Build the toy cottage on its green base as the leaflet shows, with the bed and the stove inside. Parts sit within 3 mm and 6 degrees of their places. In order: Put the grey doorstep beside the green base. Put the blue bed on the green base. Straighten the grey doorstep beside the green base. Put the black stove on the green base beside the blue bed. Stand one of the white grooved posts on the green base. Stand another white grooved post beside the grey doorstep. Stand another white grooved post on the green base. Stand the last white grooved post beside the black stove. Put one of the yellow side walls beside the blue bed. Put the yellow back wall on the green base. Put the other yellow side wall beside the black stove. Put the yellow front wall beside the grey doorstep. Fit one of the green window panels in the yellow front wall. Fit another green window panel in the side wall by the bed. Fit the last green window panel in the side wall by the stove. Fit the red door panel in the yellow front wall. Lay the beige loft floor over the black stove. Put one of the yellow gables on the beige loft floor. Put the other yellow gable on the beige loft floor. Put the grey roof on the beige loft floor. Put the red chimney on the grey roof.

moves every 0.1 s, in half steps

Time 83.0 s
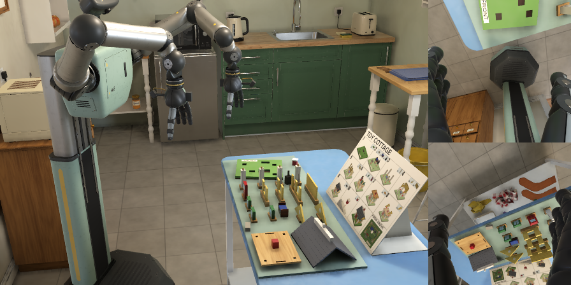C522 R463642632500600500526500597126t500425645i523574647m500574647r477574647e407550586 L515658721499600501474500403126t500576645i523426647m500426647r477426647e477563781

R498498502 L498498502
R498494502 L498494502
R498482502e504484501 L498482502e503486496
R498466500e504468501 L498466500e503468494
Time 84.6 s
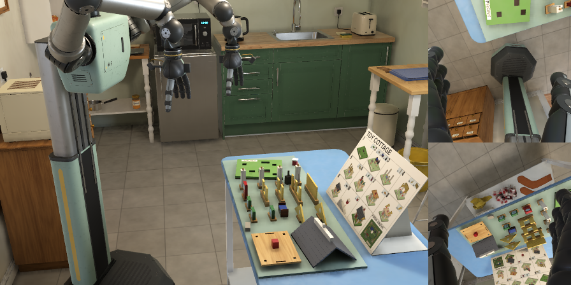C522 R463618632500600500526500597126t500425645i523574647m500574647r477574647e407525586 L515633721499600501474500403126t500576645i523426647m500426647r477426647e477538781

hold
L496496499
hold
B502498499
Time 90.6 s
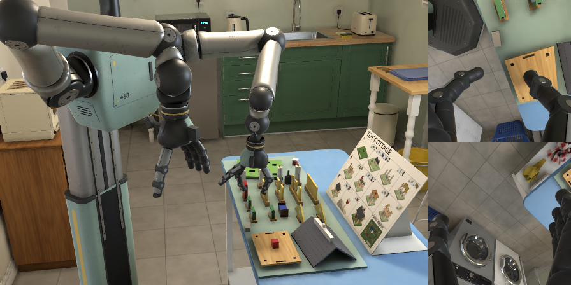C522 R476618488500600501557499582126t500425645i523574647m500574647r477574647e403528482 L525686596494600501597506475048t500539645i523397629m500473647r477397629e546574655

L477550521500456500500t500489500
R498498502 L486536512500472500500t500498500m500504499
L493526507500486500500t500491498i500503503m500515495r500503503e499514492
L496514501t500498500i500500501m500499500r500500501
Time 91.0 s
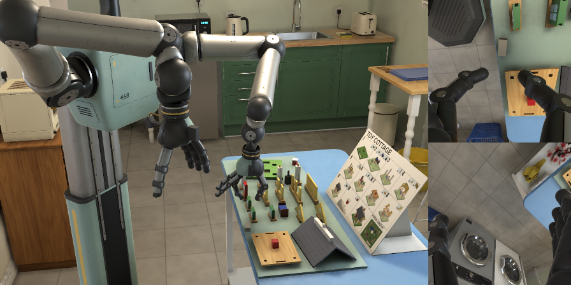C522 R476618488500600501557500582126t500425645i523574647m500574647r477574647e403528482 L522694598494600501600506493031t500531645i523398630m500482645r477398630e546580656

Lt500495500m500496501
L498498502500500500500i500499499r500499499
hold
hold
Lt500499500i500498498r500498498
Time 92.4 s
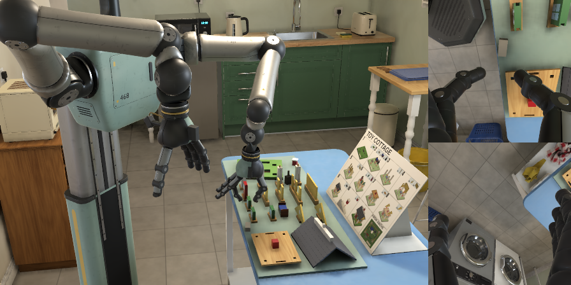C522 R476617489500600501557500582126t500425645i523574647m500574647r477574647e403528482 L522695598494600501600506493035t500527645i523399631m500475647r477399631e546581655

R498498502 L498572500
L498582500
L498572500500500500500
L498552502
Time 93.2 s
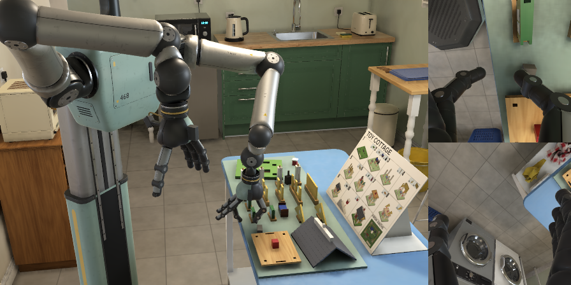C522 R476617489500600501557500582126t500425645i523574647m500574647r477574647e403528482 L522715597493600501600507493035t500527645i523399631m500475647r477399631e545594650

hold
L502482500e503482494
L507462497e504472499
L518434491500496500500e505462507
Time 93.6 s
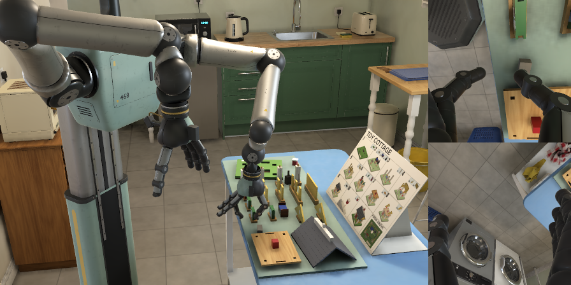C522 R476617489500600501557500582126t500425645i523574647m500574647r477574647e403528482 L523710597493600501600507493035t500527645i523399631m500475647r477399631e545591650

L530414487500494500500e506448513
L537414486500494500500
L535430485502492500500
L524462490
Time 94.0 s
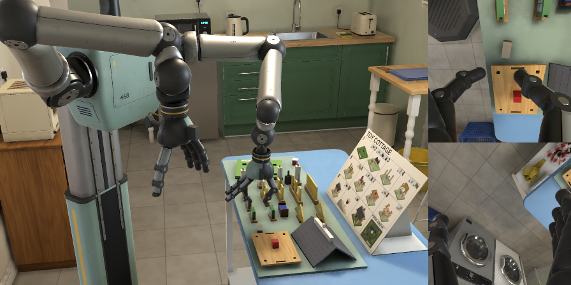C522 R476617489500600501557500582126t500425645i523574647m500574647r477574647e403528482 L531693593493600501600507499035t500527645i523399631m500475647r477399631e546581653

L513492494500498500500
hold
L500500500
hold
hold
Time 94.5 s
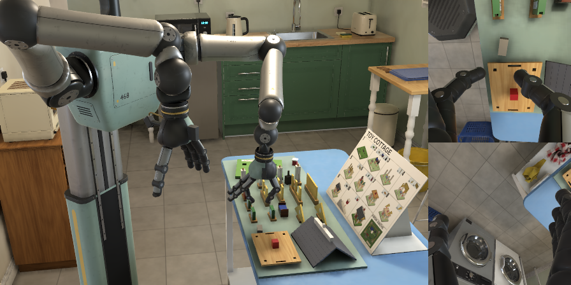C522 R476617489500600501557500582126t500425645i523574647m500574647r477574647e403528482 L532694593493600501600507499035t500527645i523399631m500475647r477399631e546580653

L498502502
L498510502500502500500
L498542502500504500500
L498574502500504500500
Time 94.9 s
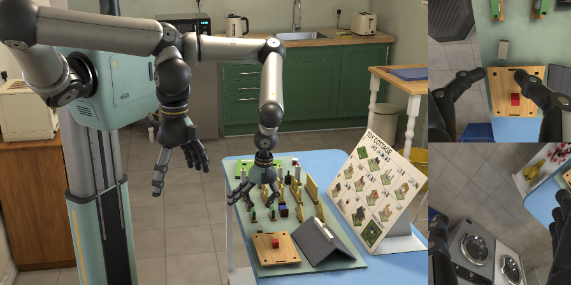C522 R475617489500600501557500582126t500425645i523574647m500574647r477574647e403528482 L532700593493600501600507497035t500527645i523399631m500475647r477399631e546583652

L498582500500504500500
L498572500
L498550502498502500500e495528479
L497532504
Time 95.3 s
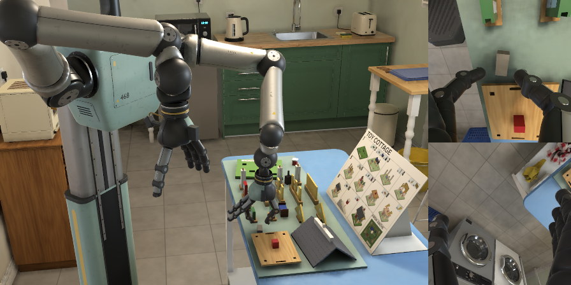C522 R476617488500600501557500582126t500425645i523574647m500574647r477574647e403528482 L532714593493600501600507495035t500527645i523399631m500475647r477399631e545592647

L500512502
hold
hold
hold
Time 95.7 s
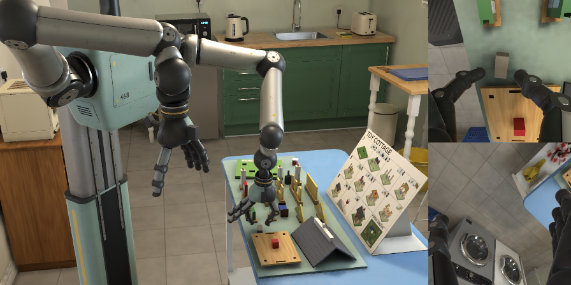C522 R476617489500600501557500582126t500425645i523574647m500574647r477574647e403528482 L532715593493600501600507495035t500527645i523399631m500475647r477399631e545593647

L498510500t500498500i500498498m500502500r500498498
L498524502t500495500m500505500
L498524502m500505500
L500518500t500495500m500505500
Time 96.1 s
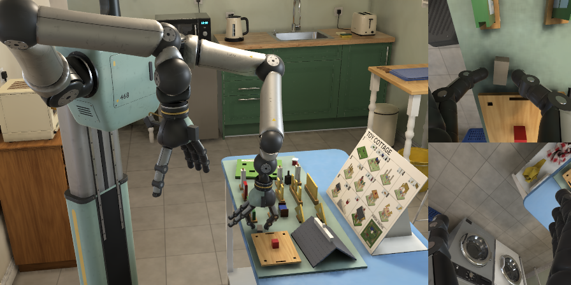C522 R476617489500600501557500582126t500425645i523574647m500574647r477574647e403528482 L532720593493600501600507495027t500524645i523400631m500479647r477400631e544595646

L498510500t500495500m500505500
L498502502t500495500m500505500
Lt500495500m500505500
Lt500495500m500505500
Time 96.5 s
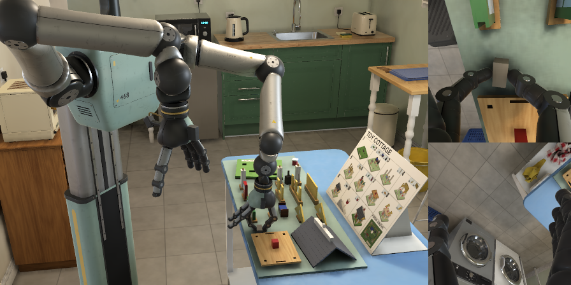C522 R476617489500600501557500582126t500425645i523574647m500574647r477574647e403528482 L532721593493600501600507495016t500519645i523400631m500484647r477400631e544596645

Lt500495500m500505500
Lt500499500m500503499
Lt500496498i500499499m500508496r500499499
Lt500492497i500502502m500513494r500502502
Lt500490496i500506505m500514494r500506505
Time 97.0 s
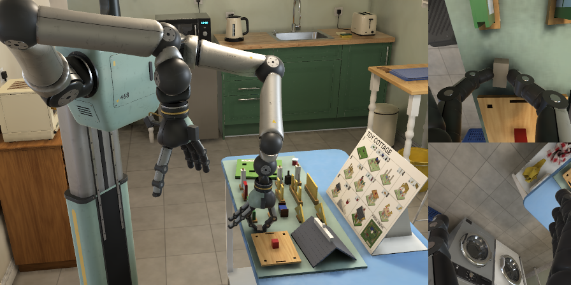C522 R476617489500600501557500582126t500425645i523574647m500574647r477574647e403528482 L532721593493600501600507495013t500518645i523401632m500486646r477401632e544596645

Li500507505m500514495r500507505
L498496502i500507505r500507505
L500484502i500505504r500505504
L501470508500498500500i500507504r500507504
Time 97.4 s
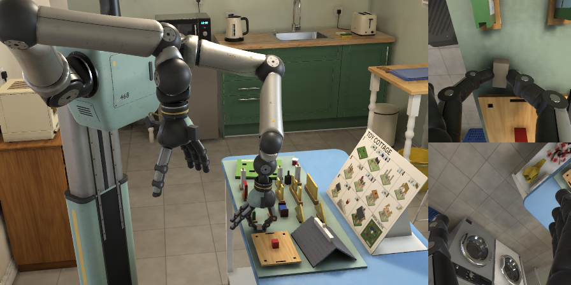C522 R476617489500600501557500582126t500425645i523574647m500574647r477574647e403528482 L532719593493600501600507495013t500517645i523408638m500486646r477408638e544595646

L503450531500490500500
L505436557500482500500
L511434587500472498500i500505503r500505503
L513444607500466500500i500506503r500506503
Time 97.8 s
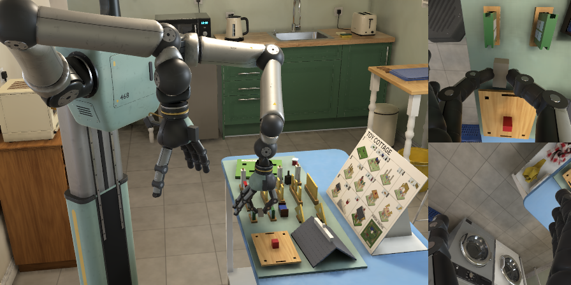C522 R476617488500600501557499582126t500425645i523574647m500574647r477574647e403528482 L534707604494600500599506508013t500517645i523415642m500486646r477415642e545588661

L516456618500462500500e469484635
L516464620500460500500e457484629
L517472624502460500500i500503501r500503501e446486625
L517476622502460500500e437486618
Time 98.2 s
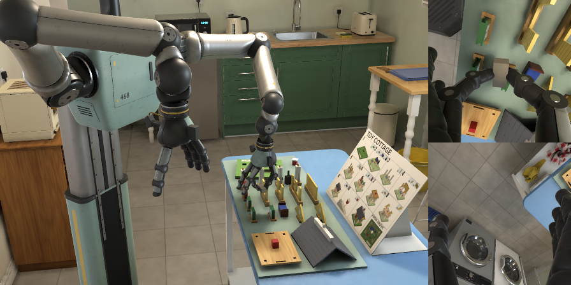C522 R476617489500600501557500582126t500425645i523574647m500574647r477574647e403528482 L537699630494600498593506537013t500517645i523421644m500486646r477421644e535584692

L515482622500460500500
L515484622500460498500
L515488624502458498500
L515494624502458500500
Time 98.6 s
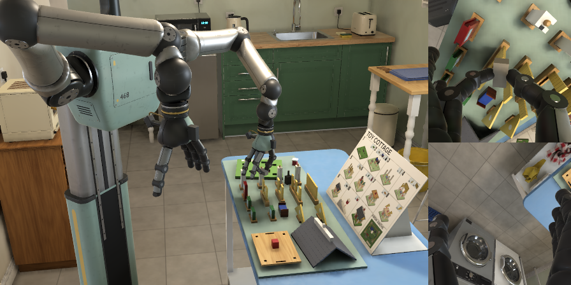C522 R476617489500600501557500582126t500425645i523574647m500574647r477574647e403528482 L541696657495600497577506564013t500517645i523422645m500486646r477422645e518582714

L515498624500460500500
L517502620500460498500e430500548
L515506624502458498500e437504539
L516510620502460498500e449500528
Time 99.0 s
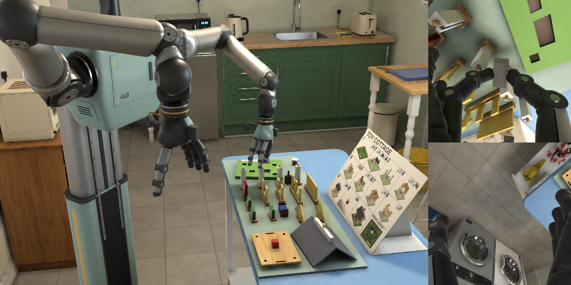C522 R476617489500600501557500582126t500425645i523574647m500574647r477574647e403528482 L545696684497600496554505584013t500517645i523422645m500486646r477422645e501581726

L513516622502460500500e463500518
L514524620500460500500e474504512
L514534614500462498500e495500503
L514542603502466498500e518492491
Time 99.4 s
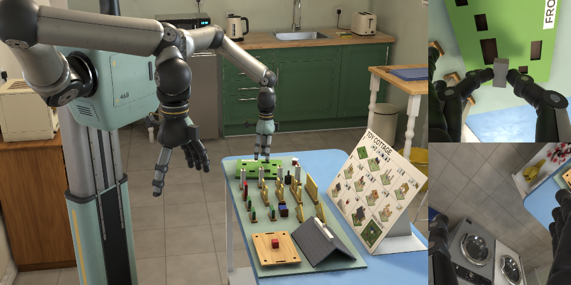C522 R476617489500600501557500582126t500425645i523574647m500574647r477574647e403528482 L548702710498600495526505596013t500517645i523422645m500486646r477422645e495581729

L510546580502474498500e535494483
L506548554500482498500e542498478
L502540527e540502478
L497528508
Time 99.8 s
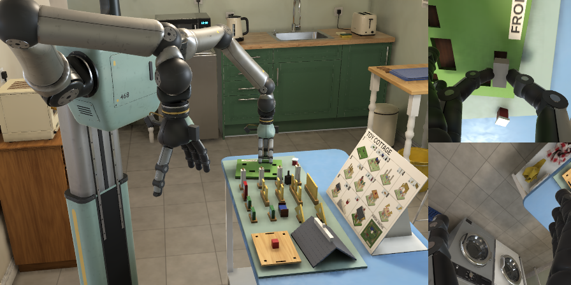C522 R476617489500600501557500582126t500425645i523574647m500574647r477574647e403528482 L550712723499600495512505599013t500517645i523422645m500486646r477422645e504581724

L496512499
hold
hold
L498496500500498500500
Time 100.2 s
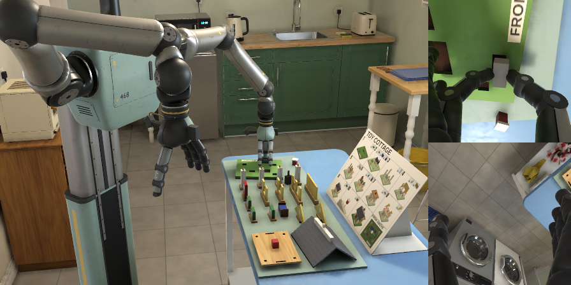C522 R476617489500600501557500582126t500425645i523574647m500574647r477574647e403528482 L550714723499600496512504599013t500517645i523422645m500486646r477422645e505581724

hold
hold
hold
hold
L496498497
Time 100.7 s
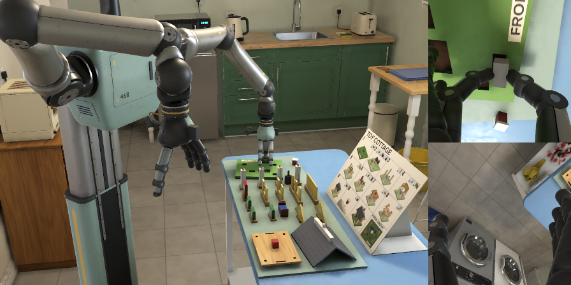C522 R476617489500600501557500582126t500425645i523574647m500574647r477574647e403528482 L550714723499600496511505599013t500517645i523422645m500486646r477422645e505581723

hold
hold
hold
L498500498
L496502497498500502500
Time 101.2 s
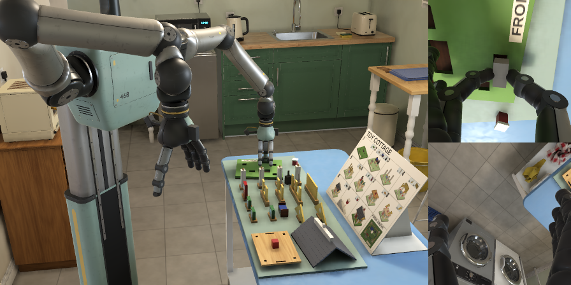C522 R476617489500600501557500582126t500425645i523574647m500574647r477574647e403528482 L550714723499600496511505599013t500517645i523422645m500486646r477422645e505581723

L496504497496500501500
L496506497
L496506497
L498506500
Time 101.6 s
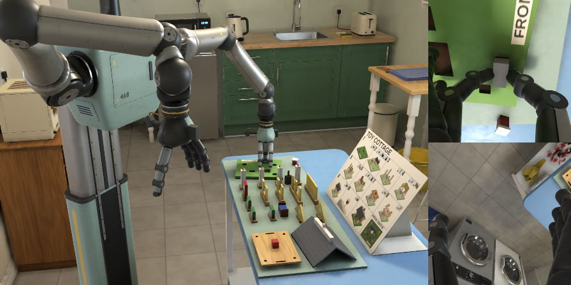C522 R476617489500600501557500582126t500425645i523574647m500574647r477574647e403528482 L550716723498600494511506599013t500517645i523422645m500486646r477422645e507582722

L498504500
hold
hold
Lt500493497m500510496
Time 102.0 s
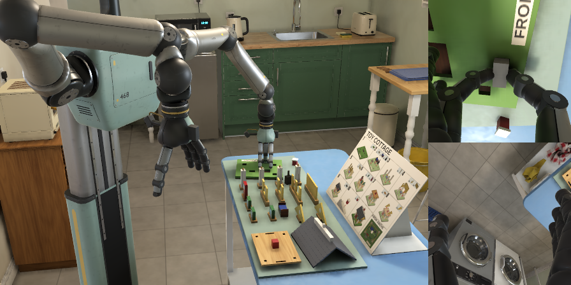C522 R476617489500600501557500582126t500425645i523574647m500574647r477574647e403528482 L550717723498600494511506599013t500517645i523422645m500486646r477422645e507582722

L496496499t500498499m500503499
Lt500501500m500499500
L498498500
L498498500t500501500
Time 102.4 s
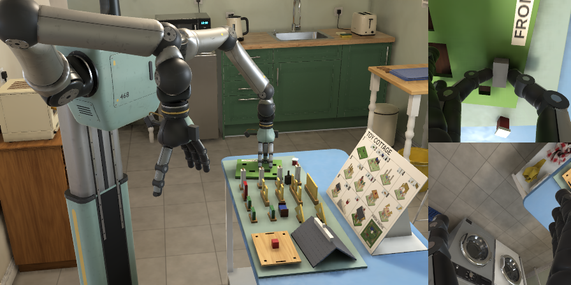C522 R476617489500600501557500582126t500425645i523574647m500574647r477574647e403528482 L550717723498600494511506599016t500518645i523422645m500484647r477422645e507582722

L498494500t500501500m500499500
L496484497t500503500m500497500e497492504
L497474491t500508500i500492496m500492500r500492496e491484509
L499458469500498500500t500510500i500484491m500490500r500484491
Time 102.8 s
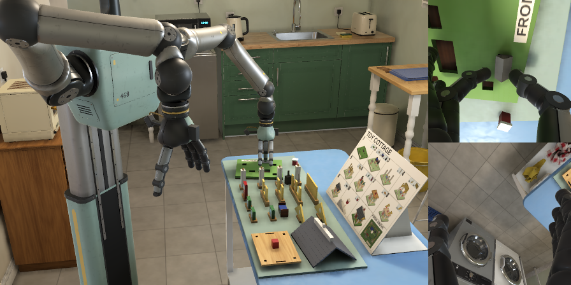C522 R476617489500600501557500582126t500425645i523574647m500574647r477574647e403528482 L550713721498600494511506599024t500522645i523419643m500480647r477419643e506580723

L501444443502496500500t500512500i500483490m500488500r500483490
L503438415502496498500t500512500i500484490m500488500r500484490
L502442399500494500500t500512500i500489492m500488500r500489492
L503448391500494500500t500513500i500493494m500488500r500493494
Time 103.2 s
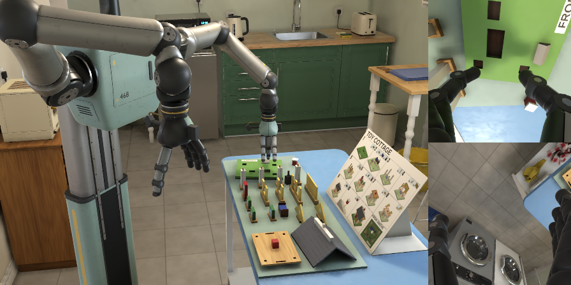C522 R476617489500600501557500582126t500425645i523574647m500574647r477574647e403528482 L551700702499600494507506600051t500535645i523400632m500466647r477400632e501577726

L501454389502494500500m500490500
L502460385502494500500i500498498m500494500r500498498
L502464385500494502500
L502468385500494502500
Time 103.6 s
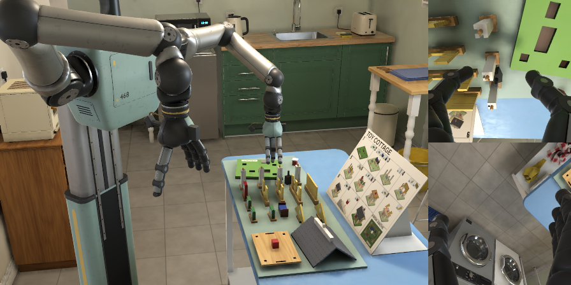C522 R476617489500600501557500582126t500425645i523574647m500574647r477574647e403528482 L552692677499600495502505600066t500543645i523398629m500459647r477398629e506578723

L503470381500492500500
L501474379502492500500
L501478381502494500500
L503482379500494500500
